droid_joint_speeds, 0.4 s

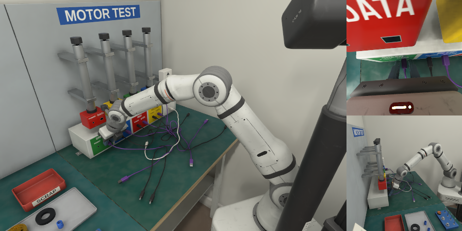R joints -50 37 83 -17 31 29, 549 532 54, 44 29 -85, 55 -84 0, 24. Torso joints 329. Base. Camera -269 484 616, 83 -26 -49, -30 -95 0

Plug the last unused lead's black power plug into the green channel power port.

[0.00, -0.03, 0.02, 0.01, 0.02, -0.01, 0.73, 0.000, 0.000, 0.000, 0.000]
